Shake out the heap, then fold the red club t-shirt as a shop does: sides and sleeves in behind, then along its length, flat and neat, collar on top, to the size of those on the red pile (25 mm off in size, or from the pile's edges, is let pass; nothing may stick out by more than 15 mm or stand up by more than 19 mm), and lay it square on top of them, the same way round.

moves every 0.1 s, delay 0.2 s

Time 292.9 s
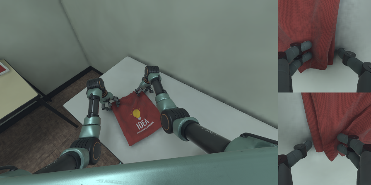C553 R508670376478597505416483448047t500467646i512532647m488532647e539608295 L457670345522597495416516448048t500533646i512468647m488468647e449621268 E494554

Rt500499500
R500503499
R499503499t500501500i500500501m500498500 L501503500500500499500t500499500i500502500m500501500
R498503498499500501500t500507499i500495500m500494499 L502503500500500498500t500493499i500506499m500505499
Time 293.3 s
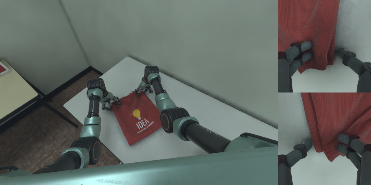C553 R508670376478597505416484448048t500468645i512532646m488532647e539608296 L457670345521598495416516448047t500533645i512468647m488468647e449621269 E494554

Rt500514497i500490499m500489498 L503502500501500498500t500486497i500511498m500511498
R498503498499500502500t500524493i500482496m500482495 L503502500501500498500t500476493i500518495m500518495
R498502497499500502500t500523492i500481495m500481495 L502501500501500498500t500477492i500519495m500519495
R499501497499500502500t500516494i500483496m500485496 L501500500501499498500t500482494i500516496m500517496
R499501497499499502500t500504500i500491498m500493499 L502500500501499498500t500494500i500507499m500509499
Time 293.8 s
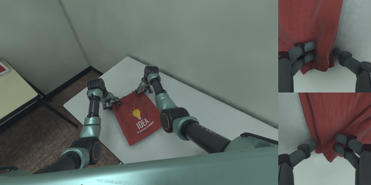C553 R507671376477597504416482448026t500480643i512526645m488522645e539607296 L458671345523597496416518448025t500520643i512478645m488477645e449621268 E494554

R500502498499499502500t500498503i500496501m500498501 L502501500501500498500t500501503i500502501m500504501
R500502498t500497503i500497501m500499501 L502502500501500498500t500502503i500501501m500502501
R499502498498500502500t500494503i500500501m500503501 L503502501502499498500t500505503i500497502m500498502
R498503497498500502500t500492504i500503502m500505502 L503501501502499497500t500508503i500494502m500495502
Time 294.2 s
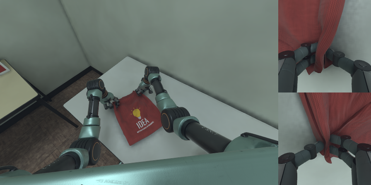C553 R506671375473596503417479448008t500490640i512516644m488513644e539607296 L458671346526597498417521448005t500510641i512488643m488487644e448621268 E494554

R499503498498499503500t500491503i500505502m500507502 Lt500509503i500492503m500493503
R498502497498499503500t500497502i500504502m500503502 L502502500501500497500t500506503i500496502m500495503
R498503497498499503500t500502500i500500501m500498500 L502502500502499497500t500506503m500496502
R498503497498499504500t500510496i500493498m500491497 L502503500502499496500t500502501i500502499m500499500
